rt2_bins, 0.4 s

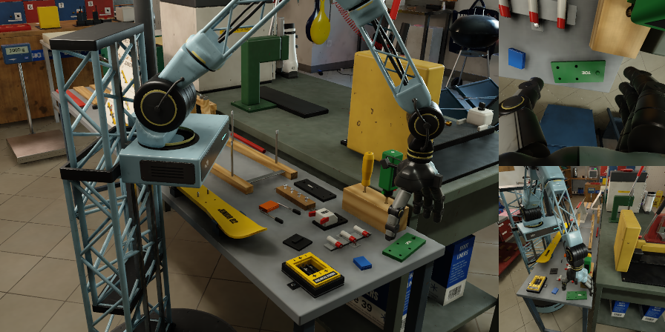R 700 0 81, 0 0 -100, 64 77 0, 142, tips 0 -84 176, 30 82 178, 0 82 178, -30 82 178. Base. Camera 473 -1163 722, -15 90 -40, 99 17 0

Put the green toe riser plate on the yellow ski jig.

0 125 124 105 129 130 142 16 128 128 128 128 128 128 128 128 128 128 128 128 128 128 128
